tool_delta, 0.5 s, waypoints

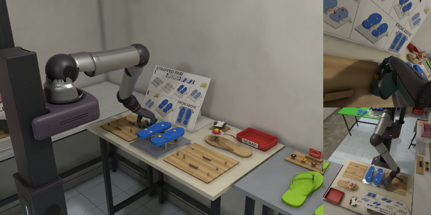R -103 804 1645, 0 100 0, 97 0 24, 14, tips 17 27 107, 18 67 108, 6 44 74, -10 40 66, -22 39 59. Base. Camera 800, -1 38 92, 100 3 0

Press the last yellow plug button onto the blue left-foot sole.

R500500500500500500490t500505500i500491500m499500500r500500500l500500500 B500500500
